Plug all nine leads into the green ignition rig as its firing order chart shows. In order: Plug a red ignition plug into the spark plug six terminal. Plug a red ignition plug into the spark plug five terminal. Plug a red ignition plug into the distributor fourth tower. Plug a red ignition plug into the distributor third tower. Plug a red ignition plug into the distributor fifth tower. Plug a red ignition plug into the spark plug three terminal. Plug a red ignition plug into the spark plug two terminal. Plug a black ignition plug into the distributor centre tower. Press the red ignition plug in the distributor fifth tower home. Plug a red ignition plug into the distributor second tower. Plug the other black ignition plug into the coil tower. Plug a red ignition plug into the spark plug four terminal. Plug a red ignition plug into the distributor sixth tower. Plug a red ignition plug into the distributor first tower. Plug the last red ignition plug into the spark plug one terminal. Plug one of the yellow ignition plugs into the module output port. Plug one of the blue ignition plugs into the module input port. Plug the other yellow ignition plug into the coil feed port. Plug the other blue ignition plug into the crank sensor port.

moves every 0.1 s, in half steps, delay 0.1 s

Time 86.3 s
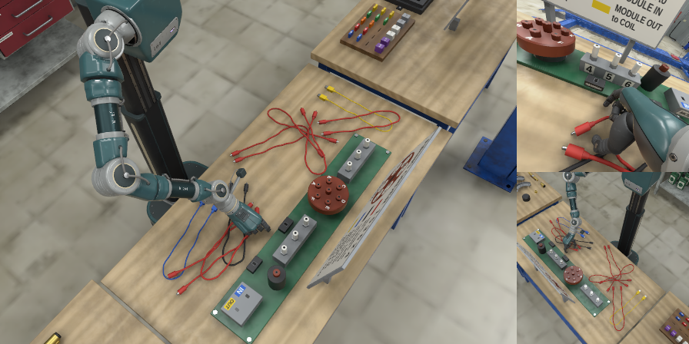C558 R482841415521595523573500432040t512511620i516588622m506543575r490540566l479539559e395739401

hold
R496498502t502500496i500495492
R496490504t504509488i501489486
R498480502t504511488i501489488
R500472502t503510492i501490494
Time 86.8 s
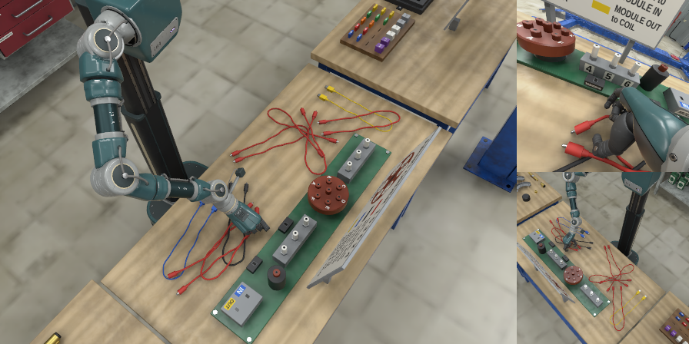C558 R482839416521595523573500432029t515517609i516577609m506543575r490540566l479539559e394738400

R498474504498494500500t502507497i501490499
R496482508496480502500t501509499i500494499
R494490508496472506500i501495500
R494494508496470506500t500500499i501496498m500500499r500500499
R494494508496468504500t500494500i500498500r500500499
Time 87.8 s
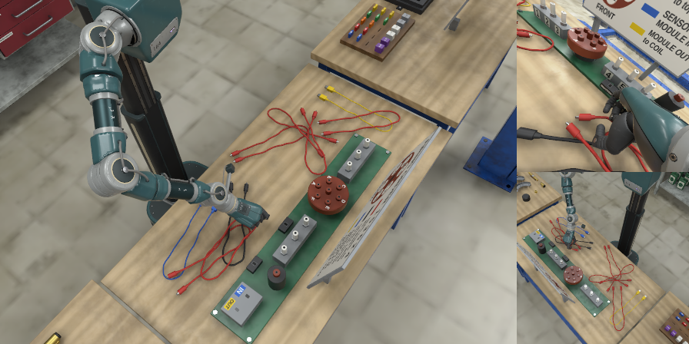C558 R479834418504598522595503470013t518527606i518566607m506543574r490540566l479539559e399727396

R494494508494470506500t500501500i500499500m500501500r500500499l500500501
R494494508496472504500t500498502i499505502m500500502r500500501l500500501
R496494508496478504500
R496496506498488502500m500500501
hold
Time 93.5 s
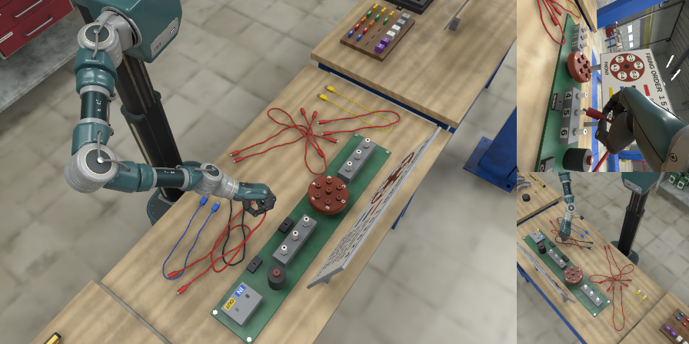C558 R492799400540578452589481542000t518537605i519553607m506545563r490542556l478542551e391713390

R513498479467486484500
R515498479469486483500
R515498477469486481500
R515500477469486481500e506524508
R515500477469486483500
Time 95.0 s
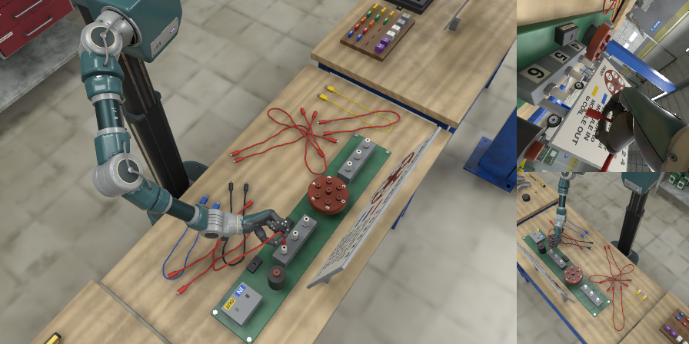C558 R506802382578512439561499579000t518537605i519553607m506545563r490542556l478542551e402730397

R500506502
hold
hold
hold
R498498504498500500500
hold
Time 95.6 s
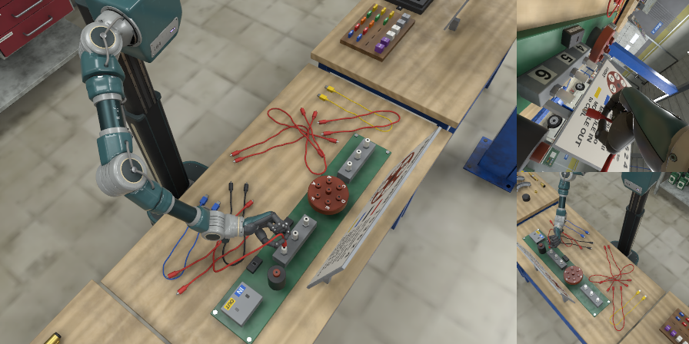C558 R506804382578512439561500579000t518537605i519553607m506545563r490542556l478542551e402730398

hold
R500498502
R500500502502500502500
R500504504508502504500
R500510502516502507500
R502514502520502509500
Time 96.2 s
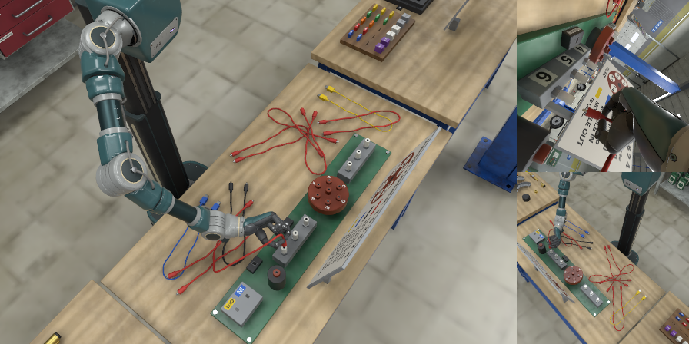C558 R506806382577518439562497578000t518537605i519553607m506545563r490542556l478542551e403730398

R502512502518502509500
R502512502512502505500
R500512502
R498512502
R498506502
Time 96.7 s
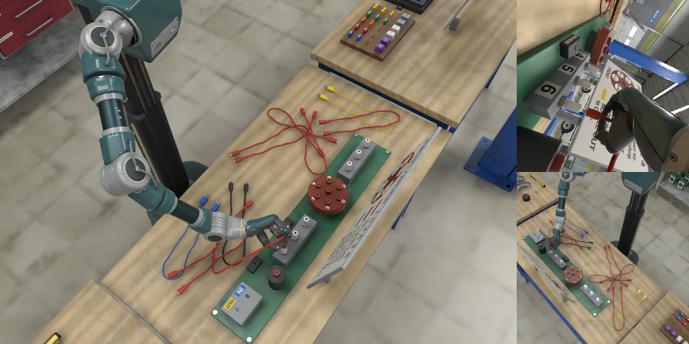C558 R507810382576527441563492577000t518537605i519553607m506545563r490542556l478542551e405731398

R498504504
R498506504
hold
hold
hold
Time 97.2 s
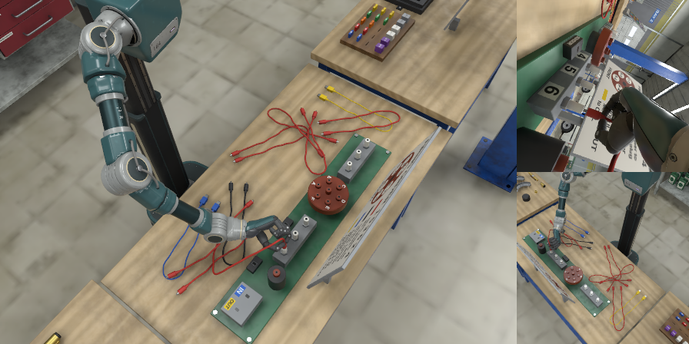C558 R507811382576527441563492577000t518537605i519553607m506545563r490542556l478542551e405732399

hold
R496506504502500500500
R492512504504500498500
R490516504504498496500
R490520504
R492524504502500500500
R492528504502500500500
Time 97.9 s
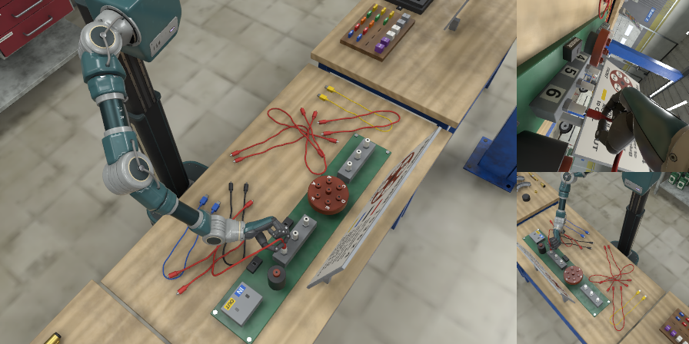C558 R506812382577526442562487577000t518537605i519554607m506545563r490542556l478542551e406733400

R494528504
hold
Rt505514494r500501499
hold
R490520506
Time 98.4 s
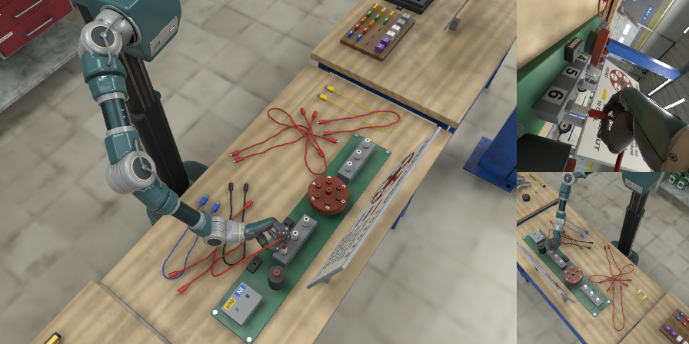C558 R506813382577526442562485577000t515541602i519554607m506545563r490543556l478542551e407735401

R492510506496500504500
R496502504494500506500
R498496504494500506500
R496494506t504512494i504484489e502488494
Rt503514492i503485490
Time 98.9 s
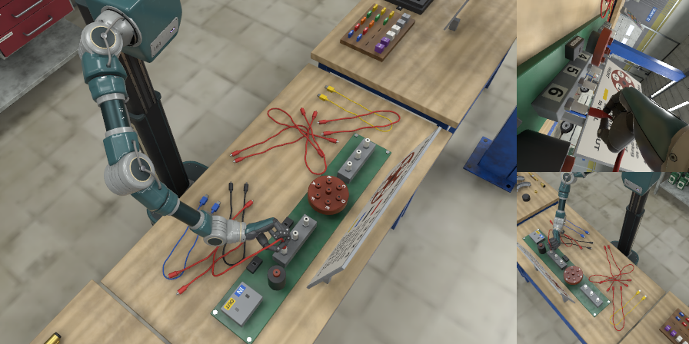C558 R507812381576527441563489577000t517542603i520550606m506545562r490543556l478542551e406733400

R496496508
Rt504515491i504484489
Ri504484488
Rt504516490
Ri504484487
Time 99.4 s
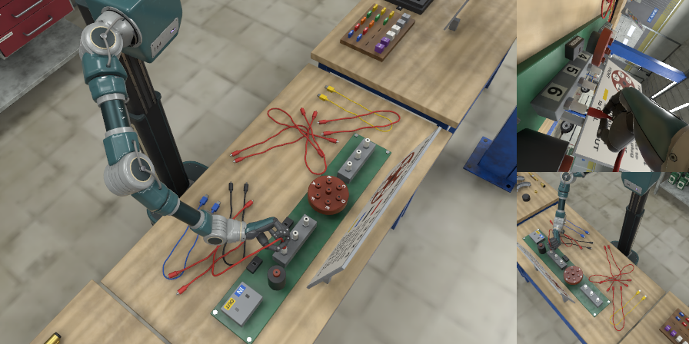C558 R506812381576527441563490577000t516541605i519549607m507545562r490543556l478542551e406732399

R498496506498500502500
R500494506496500504500
R500488506
R498480506
R498476504
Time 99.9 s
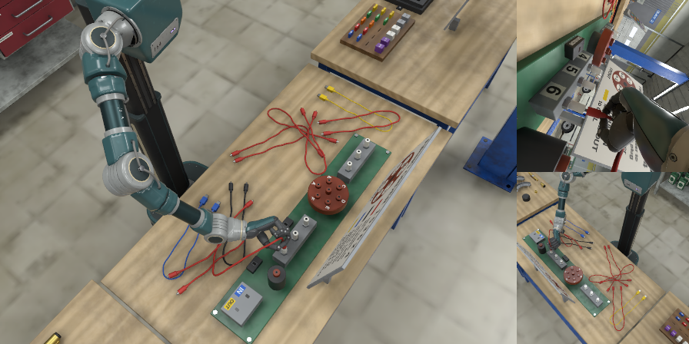C558 R507810382576527441563492577000t516541605i520549607m507545562r490543556l478542551e405731398

R498478504
R500484504
R500490502
hold
hold
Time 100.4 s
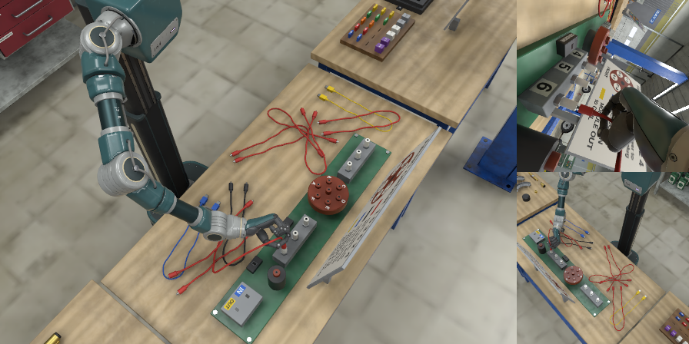C558 R507807382576527441563492577000t516541605i520549607m506545562r490543556l478542551e404729397

hold
hold
hold
hold
hold
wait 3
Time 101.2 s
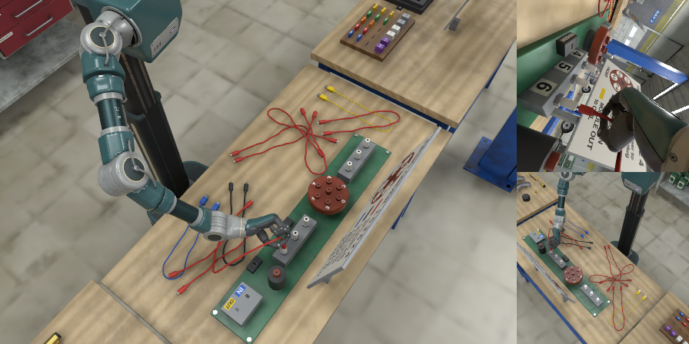C558 R507807382576527441563492577000t516541605i520549607m506545562r490543556l478542551e404729397

hold
hold
hold
hold
hold
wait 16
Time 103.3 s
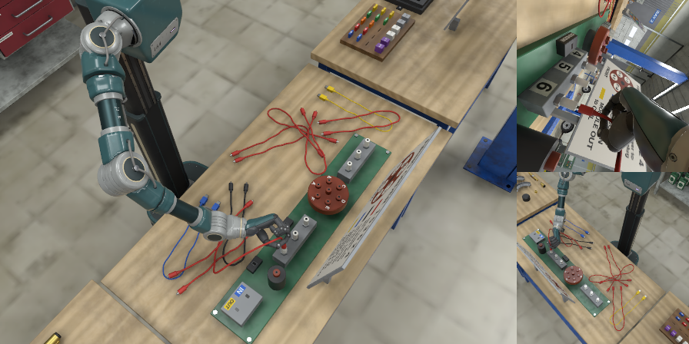C558 R507807382576527441563492577000t516541605i520549607m506545562r490543556l478542551e404729397

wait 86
R498504504i504485488
R498510504t503509495i502493493m500498503r500499502l500500501
R498516504500500500500t502497501i500506499m500498508r500499503l501498505
R498518504t501491502i498513500m500497509r500499506l501497506
R496516504t502489503m500500510r500499505l501498506
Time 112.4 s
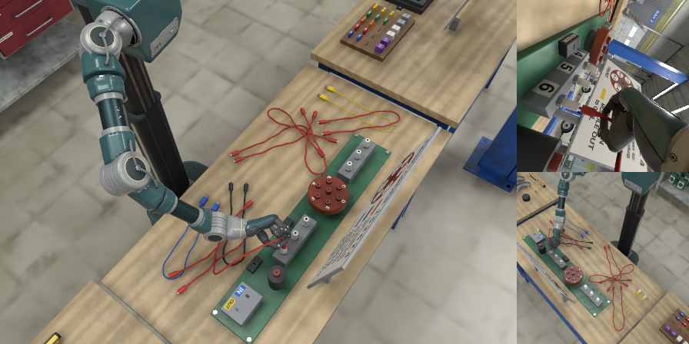C558 R507809382576527441563492577000t516540605i519553607m507543566r490542558l478540554e405731398

R498510504t502490501i499507501m500501508
R494504508t501495500m499502506r500500502
R491500514t500499500m500501501r500500502l500500502
R493498512t500502500m500500499r500500502l500500501
hold
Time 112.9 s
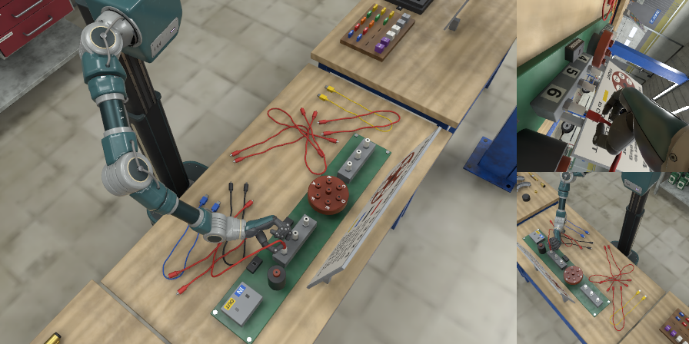C558 R505812383576527441563492577009t518529607i518562607m506544576r490541564l479539559e405732399

Rt500502499r500499501
Rt499502499r500499501
hold
Rr500500501
hold
